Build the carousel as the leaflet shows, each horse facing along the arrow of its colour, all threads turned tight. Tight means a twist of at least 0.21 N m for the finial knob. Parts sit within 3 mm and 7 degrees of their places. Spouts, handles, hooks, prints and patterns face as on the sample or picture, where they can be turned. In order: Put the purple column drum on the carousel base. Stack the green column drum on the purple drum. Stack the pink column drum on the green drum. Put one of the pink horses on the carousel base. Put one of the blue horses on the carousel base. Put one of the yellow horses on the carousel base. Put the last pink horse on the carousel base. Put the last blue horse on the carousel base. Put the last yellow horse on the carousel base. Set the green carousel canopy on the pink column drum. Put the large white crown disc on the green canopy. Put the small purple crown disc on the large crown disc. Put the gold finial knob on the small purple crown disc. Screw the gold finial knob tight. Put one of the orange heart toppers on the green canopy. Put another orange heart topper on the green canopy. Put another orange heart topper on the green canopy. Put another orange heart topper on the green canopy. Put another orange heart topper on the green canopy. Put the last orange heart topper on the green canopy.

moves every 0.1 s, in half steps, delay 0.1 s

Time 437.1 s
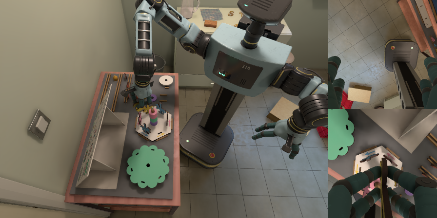C558 R476669359485599495442495581000t518494630i519509630m481508631r481492630e484598437 L601654309500600500416500555112t519566631i519434631m481434631r481566631e672628314

R587620457493520499500e473554418
R571630467493514499500e481552418
R551636478494510497500e487550423
R533634488e492546432
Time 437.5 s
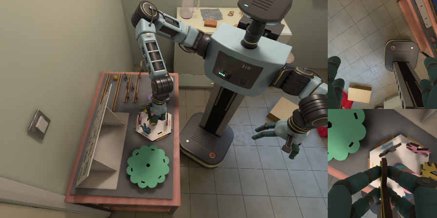C558 R490687352483598493452498588000t518494630i519509630m481508631r481492630e480605424 L601654309500600500416500555112t519566631i519434631m481434631r481566631e672628314

R518612496e494540450
R508586500
R506552503m500465474
hold
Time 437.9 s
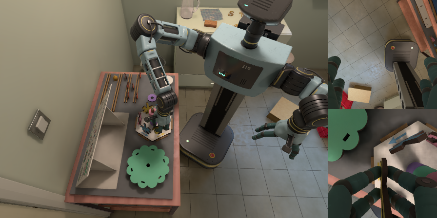C558 R494706350484598493454499589000t518494630i519510630m481508631r481492630e479612415 L601654309500600500416500555112t519566631i519434631m481434631r481566631e672628314

hold
hold
hold
hold
